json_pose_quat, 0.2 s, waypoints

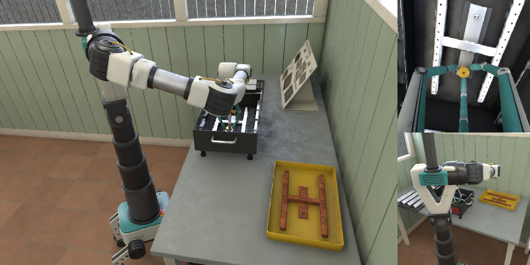R 488 -75 87, 0 -1 -100, 69 -72 0, 33, tips 0 -23 199, 20 12 200, -20 11 199. Base. Camera 72 -1204 908, 19 80 -57, 95 -28 -9
{"arm": {"position": [0.488, -0.075, 0.087], "rotation": [0.002, 0.929, 0.371, -0.004], "gripper": 0.033, "thumb": [0.000, -0.023, 0.199], "index": [0.020, 0.012, 0.200], "middle": [-0.020, 0.011, 0.199]}, "base": [0.000, 0.000, 0.000]}

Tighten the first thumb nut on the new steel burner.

{"arm": {"position": [0.488, -0.075, 0.088], "rotation": [0.002, 0.563, 0.826, -0.001], "index": [0.020, 0.011, 0.199]}}
